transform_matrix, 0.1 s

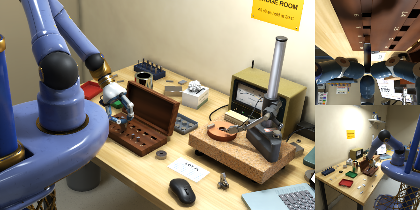R 340 5 89, 1 -72 -69, 87 -34 36, 8, tips 0 -13 133, 11 7 133, -8 4 131. Base. Camera -618 -1041 942, 64 60 -48, 70 -71 3
matrix: 0.498 0.867 0.006 0.340 0.602 -0.341 -0.723 0.005 -0.625 0.363 -0.691 0.089; gripper: 0.008; thumb: 0.000 -0.013 0.133; index: 0.011 0.007 0.133; middle: -0.008 0.004 0.131
base: 0.000 0.000 0.000

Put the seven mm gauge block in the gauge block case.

matrix: 0.496 0.868 0.003 0.339 0.603 -0.341 -0.721 0.005 -0.625 0.359 -0.693 0.073; gripper: 0.004; thumb: 0.000 -0.011 0.131; index: 0.009 0.003 0.131
